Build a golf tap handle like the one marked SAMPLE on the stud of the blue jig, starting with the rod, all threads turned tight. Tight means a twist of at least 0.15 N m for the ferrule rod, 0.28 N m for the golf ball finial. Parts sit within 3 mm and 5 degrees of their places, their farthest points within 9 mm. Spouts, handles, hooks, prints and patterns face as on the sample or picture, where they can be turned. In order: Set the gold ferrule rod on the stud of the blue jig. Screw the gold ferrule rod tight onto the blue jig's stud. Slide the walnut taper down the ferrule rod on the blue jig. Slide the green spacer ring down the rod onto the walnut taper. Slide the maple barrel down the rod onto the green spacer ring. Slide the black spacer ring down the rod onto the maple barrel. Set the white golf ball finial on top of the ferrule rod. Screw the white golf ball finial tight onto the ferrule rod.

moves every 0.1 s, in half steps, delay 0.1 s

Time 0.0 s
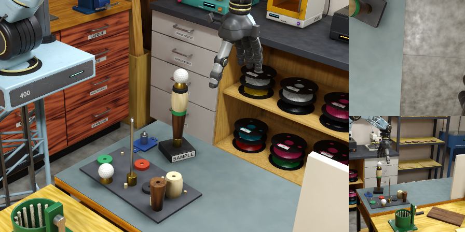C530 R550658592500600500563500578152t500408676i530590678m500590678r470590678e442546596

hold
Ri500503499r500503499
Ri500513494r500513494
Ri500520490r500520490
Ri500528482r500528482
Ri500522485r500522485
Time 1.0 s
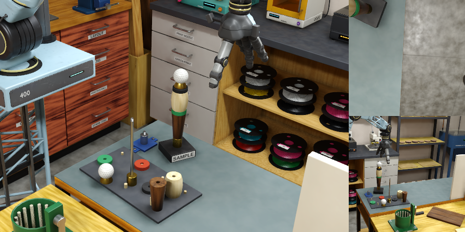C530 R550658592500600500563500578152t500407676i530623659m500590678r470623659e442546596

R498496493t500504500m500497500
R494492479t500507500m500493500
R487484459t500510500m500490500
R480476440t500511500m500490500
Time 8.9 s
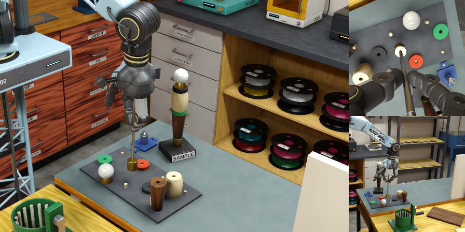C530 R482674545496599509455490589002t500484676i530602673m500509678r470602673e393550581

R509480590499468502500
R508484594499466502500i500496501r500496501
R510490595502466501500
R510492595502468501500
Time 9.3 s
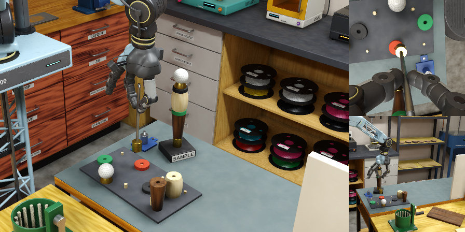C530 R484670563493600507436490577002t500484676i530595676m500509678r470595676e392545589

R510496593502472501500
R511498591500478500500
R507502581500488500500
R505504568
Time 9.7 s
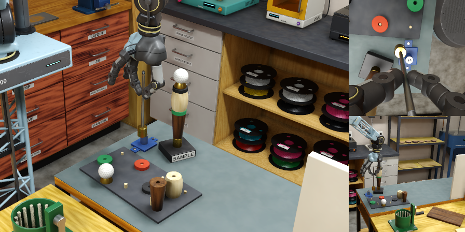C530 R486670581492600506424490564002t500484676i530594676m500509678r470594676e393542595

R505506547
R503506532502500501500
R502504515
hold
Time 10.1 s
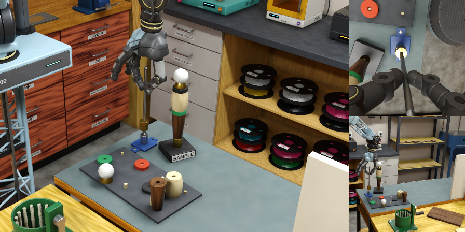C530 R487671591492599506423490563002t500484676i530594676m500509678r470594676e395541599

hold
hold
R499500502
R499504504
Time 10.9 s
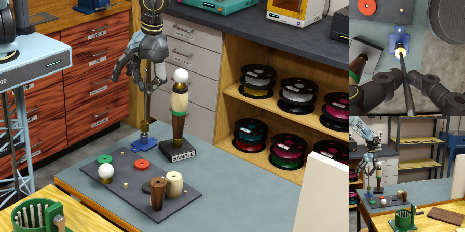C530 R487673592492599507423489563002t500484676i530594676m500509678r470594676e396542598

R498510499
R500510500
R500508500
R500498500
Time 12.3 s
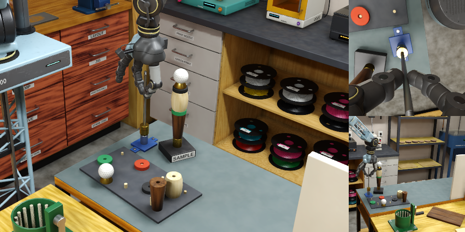C530 R487676592496600506447493585002t500484676i530594676m500509678r470594676e395540601

R501498502493586496500
R501498502492586498500
R501498502492584500500
R502498501496584501500
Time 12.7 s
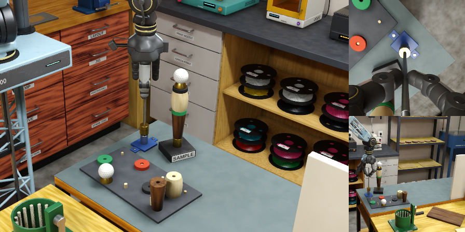C530 R487676592501600502504498600002t500484676i530594676m500509678r470594676e395537610

R502498501498584501500
R502498499500584500500
R502498499500584500500
R502498499500586500500
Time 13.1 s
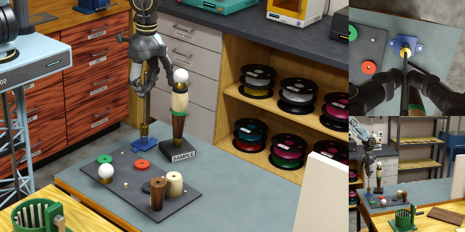C530 R487676592501600500560499580002t500484676i530594676m500509678r470594676e397536615

R502498499500580500500
R501498498500552500500
hold
hold
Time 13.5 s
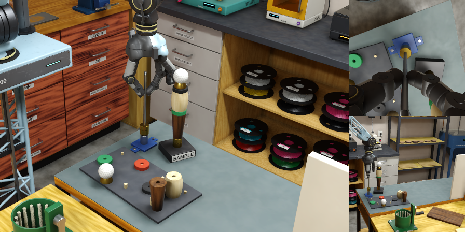C530 R487676592501600501589499545002t500484676i530594676m500509678r470594676e398536618

R500498500
hold
R500500500t500507497m500489495
Rt500501500m500499500
Rt500499500m500501500
R500500500500502500500
Rt500499500m500501500
Ri500502499m500501500r500502499
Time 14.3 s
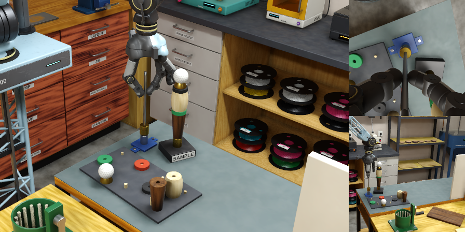C530 R487676592501600500589499545006t500482676i530594676m500511678r470594676e398536618

R500500500500490500500t500495499i500506498m500506499r500506498
R498500499500470500500t500492499i500518491m500510499r500518491
R498500499500448500500t500493499i500518490m500508500r500518490
R499500498500430500500t500497500i500516490r500516490
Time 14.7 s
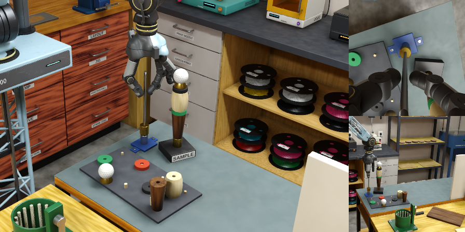C530 R487676592501600500585499553014t500478676i530601673m500515677r470601673e398536617

R499500498500420500500t500501501i500514489r500514489
R499500498500418500500t500503500i500511491r500511491
R498500499500418500500t500503500i500508494r500508494
R498500499500418500500i500504497r500504497
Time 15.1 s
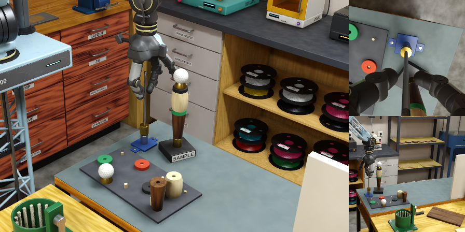C530 R487676592500600500547499588021t500476676i530620660m500520678r470620660e397536614

R498500499498418499500i500502499r500502499
R498500499500418500500
R500498500500418500500i500501499
R501500498500418500500
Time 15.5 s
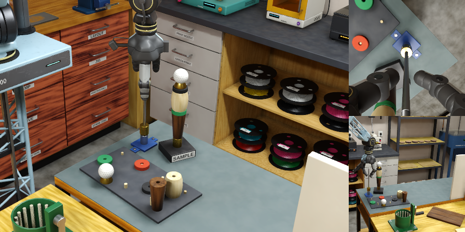C530 R487676592500600500490500600019t500478676i530624658m500520678r470624658e395537610

R500500500500418500500
R498500499500418500500
R500500500500418500500
R500500500500418500500
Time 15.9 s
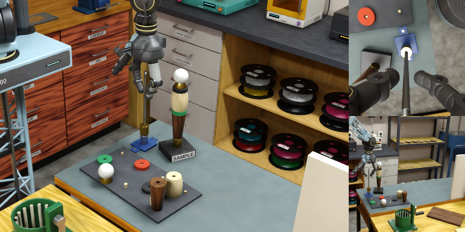C530 R487675592500600500437500578019t500478676i530625657m500520678r470625657e394538605

R500500500500436500500
R498500499500466500500
hold
hold
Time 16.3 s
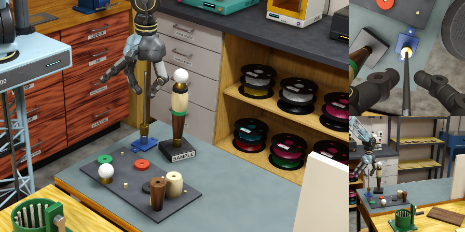C530 R487676591500600500410500543019t500478676i530625657m500520678r470625657e392540601

hold
Rt500501500m500499500
Rt500505500m500496500
R500500500500502500500
Rm500495500
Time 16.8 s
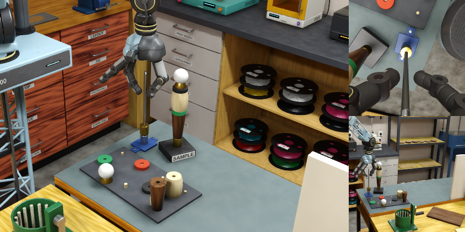C530 R487675592500600500410500543017t500479676i530625657m500519678r470625657e392540601

Rt500505500m500495500
Rm500495500
Rt500502500m500495500
R500500500500504500500t500499500m500495500
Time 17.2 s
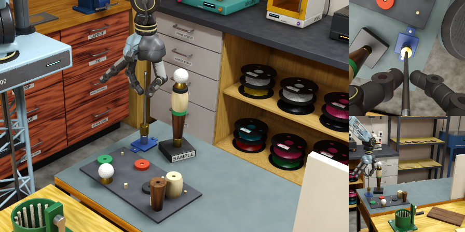C530 R487676592500600500410500544006t500483676i530625657m500513678r470625657e392540601

R500500500500520500500t500504499i500499501m500495498
R500500500500538500500t500509496i500496504m500488494r500496503
R502500499500560500500t500515494i500493506m500481490r500493506
R502500501500574500500t500515494i500491507m500480490r500493506
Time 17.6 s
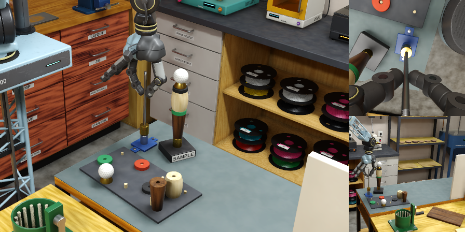C530 R487676592500600500417500555004t500484676i530624658m500511678r470624658e393539602

R502500501500580500500i500490508m500480490r500492506
R500500500500582500500i500493505r500492506
R502500501500582500500i500497502r500492506
R502500501500582500500i500498501r500492505
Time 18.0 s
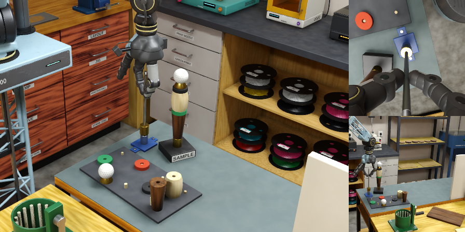C530 R487676592500600500457500591002t500486675i530611669m500511678r470614665e395538607

R502500499500582500500i500497502r500492505
R501500498500582500500i500496502r500493504
R502500501498582499500i500496503m500479490r500493504
R502500501498582499500
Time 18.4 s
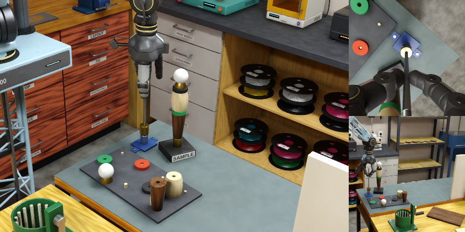C530 R487676592500600501514499599002t500486675i530607671m500511678r470605671e396537612

R502500501500582500500i500497502r500495503
R502500499500582500500i500502499r500496502
R502500499500582500500
R502500499500578500500
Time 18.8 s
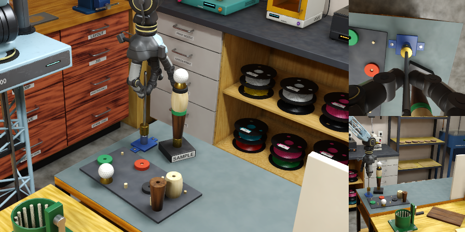C530 R487676592500600500567500575002t500486676i530604673m500511678r470599675e398536616

R501500498500550500500
R501500498500520500500
Rr500499500
hold
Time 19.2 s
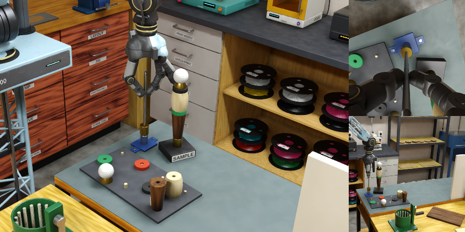C530 R487676592500600500589500545002t500486676i530607671m500511678r470597676e399536618

hold
Rt500507497m500489495
Rt500501500m500499500r500501500
Rt500499500m500501500
hold
R500500500500500500500t500499500m500501500
R500500500500498500500
R500500500500480500500t500495499i500501499m500505499r500501499
R500500500500458500500t500493499i500509493m500507499r500514492
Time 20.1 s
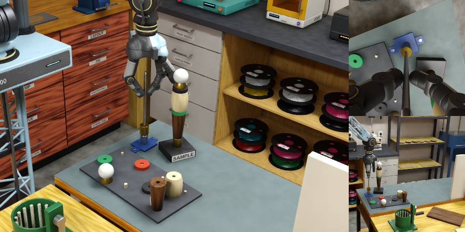C530 R487676591500600500589499545007t500483676i530607671m500513678r470597676e399536618

R500500500500438500500m500506500r500517490
R499500502500426500500t500497500i500512491r500516490
R500500500500418500500i500510492r500514490
R498500499500418500500i500508493r500511491
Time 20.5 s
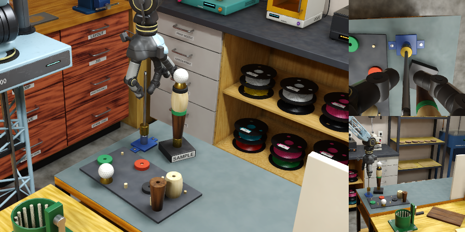C530 R487676592500600500565500576019t500477675i530616664m500519678r470612667e398536616

R498500499500418500500r500508493
R498500499500418500500i500503497r500504496
R500500500500418500500r500503497
R500500500500418500500r500503497
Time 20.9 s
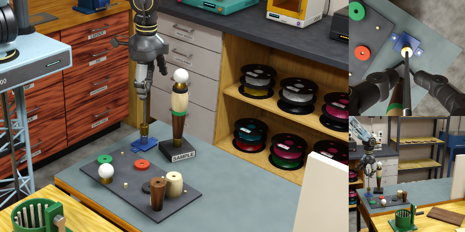C530 R487676592500600500512500599019t500477675i530624658m500519678r470620661e396537612

R500500500500418500500
R498500499500418500500r500503497
R498500499500418500500r500503497
R500500500500418500500r500503497
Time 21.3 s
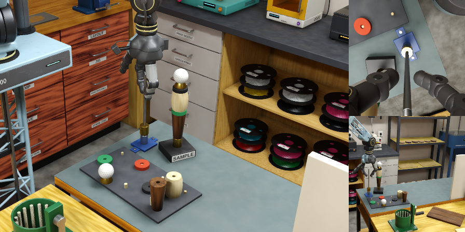C530 R487676592500600500455500590019t500477675i530624657m500519678r470618663e395538607

R500500500500418500500r500503497
R501500498500424500500
R500500500500450500500r500505496
R500500500r500506495
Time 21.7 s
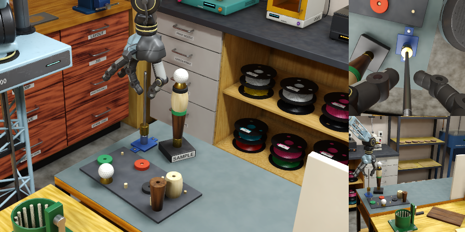C530 R487676591500600500414500551019t500477675i530624657m500519678r470616665e393539602

hold
Rr500505496
Rr500505496
Rt500503500m500497500r500506495
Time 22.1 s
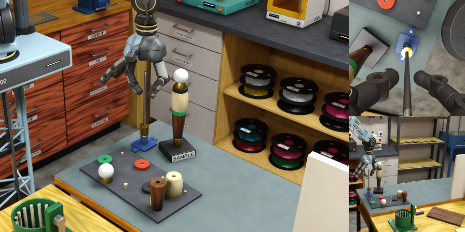C530 R487676591500600500410500543019t500477675i530624657m500519678r470619662e393540601

Rt500504500m500496500
Rm500496500
Rt500504500m500496500
Rt500504500m500496500
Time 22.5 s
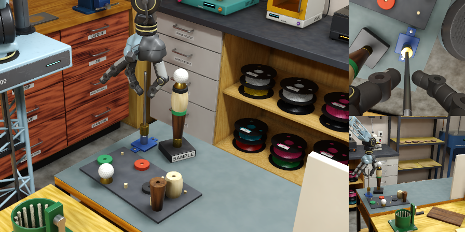C530 R487676591500600500410500544013t500480675i530624657m500516678r470624657e393540601

Rt500504500m500496500
Rt500504500m500495500
Rt500504500m500501500
R500500500500512500500t500499500m500498499
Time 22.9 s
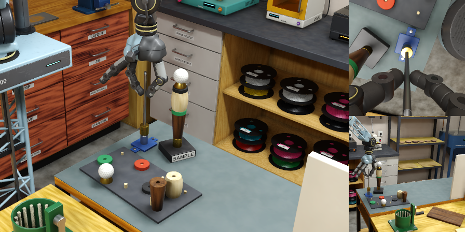C530 R487676591500600500410500544006t500484675i530624657m500513678r470625657e393540601

R500500500500530500500t500504498i500498502m500490496r500498501
R499500502502550501500t500509496i500494505m500482492r500494505
R499500502502566501500t500513494i500493506m500478489r500493506
R500500500500578500500i500492506m500480490r500492506
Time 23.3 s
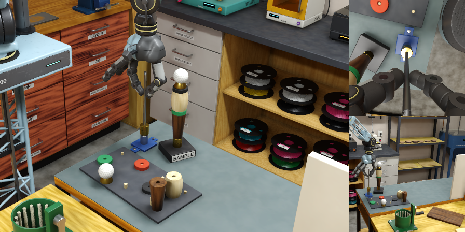C530 R487676592500600500420500560004t500485675i530623658m500512678r470622659e393539603

R500498500500582500500i500492506m500480491r500492506
R500498500500582500500i500492506r500492506
R500498500500582500500t500513495i500492505r500492505
R500498500500582500500i500492505r500492505
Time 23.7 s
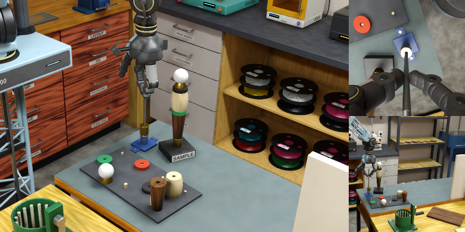C530 R487676592500600501464499593002t500486675i530613666m500511677r470613666e395538608

R500498500500582500500i500492505r500492505
R500500500499582502500i500492505r500492505
R500500500499582502500i500492504r500492505
R502500501500582500500i500492504r500494503
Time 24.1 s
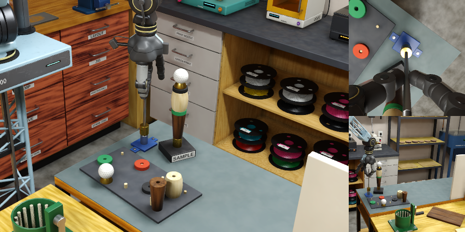C530 R487676592500600501522499598002t500486675i530604672m500511678r470604672e397537612

R500498500498582499500
R500500500500582500500i500496502r500498501
R500500500499582502500r500497501
R501498498499566502500
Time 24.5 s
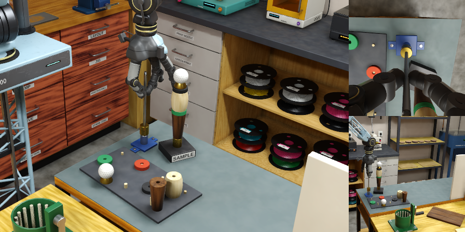C530 R487676592500600501572499570002t500486675i530596676m500511678r470598675e398536616

R501500498500534500500
hold
R500498500500500500500
hold
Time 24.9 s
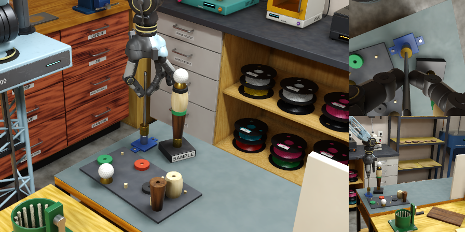C530 R487676592500600501589499545002t500486675i530595676m500511678r470595676e399536618

hold
Rt500510495m500485493
Rt500503499m500495498
Rt500499500m500501500
hold
R500500500500502500500t500499500
R500500500500498500500m500501500
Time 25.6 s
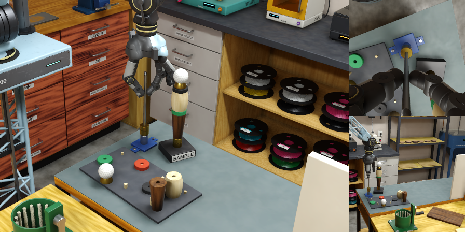C530 R487676592500600501589500546006t500484676i530595676m500513678r470595676e399536618

R500500500500480500500t500497500m500503500
R498500499500460500500t500493500i500510495m500507500r500510495
R498500499500438500500t500493500i500517491r500517491
R500500500500424500500t500496500i500517490r500517490
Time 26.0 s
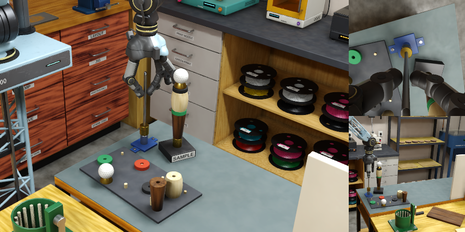C530 R487676591500600501582500557011t500481676i530597675m500515678r470596676e399536617

R500500500500418500500t500499500i500516489r500516489
R500502500501418498500i500514489r500514489
R498500501501418498500i500511492r500511491
R498500499500418500500i500507495r500507494
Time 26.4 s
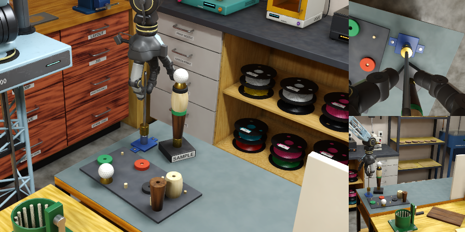C530 R487676592500600500540500592019t500477676i530617663m500520678r470617663e397537614

R500500500500418500500r500504497
R500500500500418500500
R498500499500418500500i500500499
R498500499500418500500
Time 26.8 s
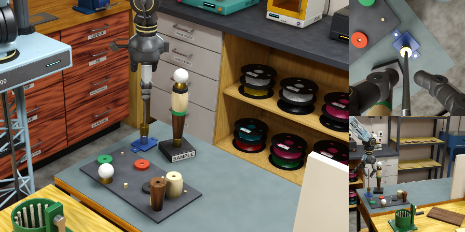C530 R487676592500600500483500599019t500477676i530623658m500520678r470625657e396537610

R500500500500418500500i500503497
R500500500500418500500
R500500500501418498500i500505496
R501500498501424498500i500505496
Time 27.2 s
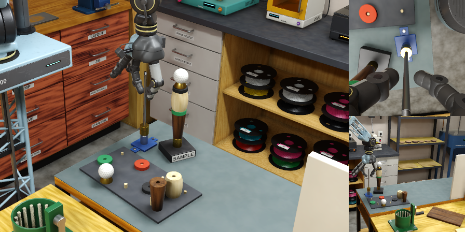C530 R487676592500600500431500573019t500477676i530621660m500520678r470625657e394539605

R500500500502452501500i500503497
R500500500500480500500
R500500500500498500500
Ri500503497
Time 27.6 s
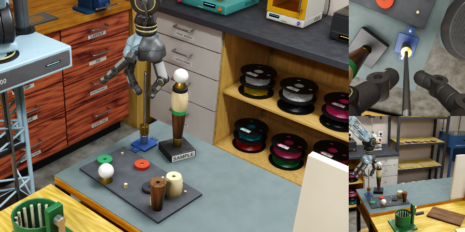C530 R487676592500600501410500543019t500477676i530623658m500520678r470625657e393540601

hold
hold
Rt500502500i500502498m500498500
Rt500505500m500495500
Rt500505500
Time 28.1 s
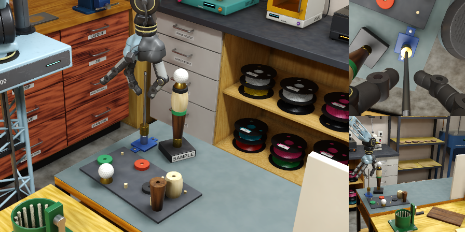C530 R487676592500600500410500544019t500477676i530622659m500520678r470625657e392540601

Rt500505500i500503497m500495500
Rt500505500m500495500
Rt500505500m500495500
Rt500505500m500495500
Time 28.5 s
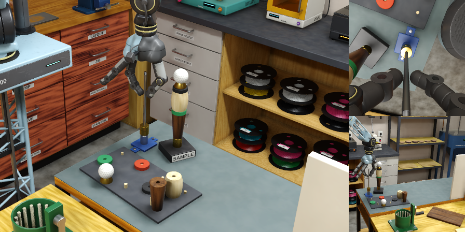C530 R487676591500600500410500544008t500483676i530621660m500514678r470625657e392540601

R500500500500504500500t500502499m500496498
R500500500500520500500t500507496i500501499m500488494r500495504
R499500502500538500500t500512494i500497503m500480490r500493506
R501500502500560500500t500514494i500493505m500479490r500493506
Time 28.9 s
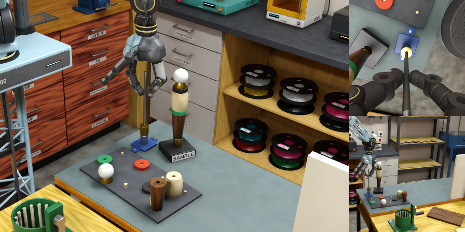C530 R487676591500600501412500548004t500485676i530621661m500512678r470624657e393539602

R502498501500574500500i500492506r500492506
R502498501500582500500i500492506r500492506
R502498501498582499500i500492505r500492506
R502498501498582501500i500492505r500492505
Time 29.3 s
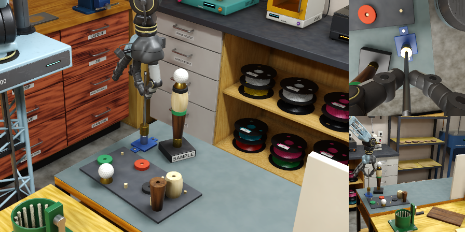C530 R487676592500600501445500583002t500486675i530613667m500511678r470614665e394538606

R502498501499582502500i500495503m500479490r500492505
R502498501500582500500i500494503r500492505
R502498501500582500500r500492505
R502498501500582500500i500495503r500493504
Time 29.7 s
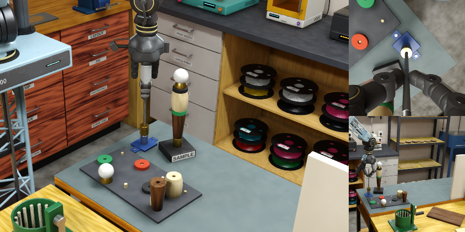C530 R487676592500600500500500600002t500486675i530605672m500511678r470605671e396537611

R502498501500582500500i500495502r500496502
R500498500498582499500
R502498501498582499500r500498500
R502498501500582500500i500497501r500498501
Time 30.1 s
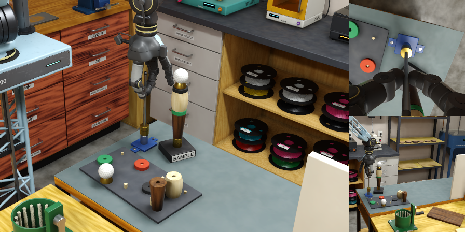C530 R487676592500600500555500584002t500485676i530598675m500511678r470599675e398536615

R501498498500578500500
R501498498500550500500t500514494r500497501
R500498500500520500500
hold
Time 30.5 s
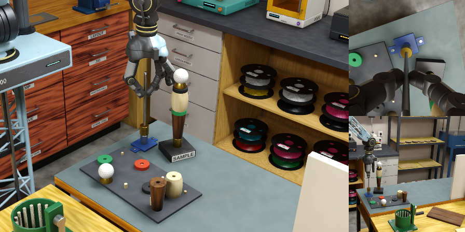C530 R487676592500600500589500547002t500485676i530595676m500511678r470596676e399536618

hold
Rt500510495m500485493
Rt500504499m500495498
Rt500499500m500501500
hold
Rt500499500
R500500500500498500500m500500499
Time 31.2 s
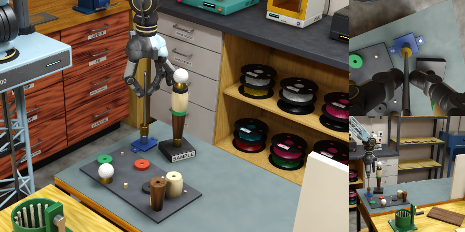C530 R487676592500600500589500546006t500483676i530595676m500513678r470594676e399536618

R500500500500482500500t500497499m500503499
R500500500500460500500t500493499i500510495m500508500r500510495
R500500500500438500500t500493499i500519489r500517491
R500500500500424500500t500496500i500520488m500505501r500517491
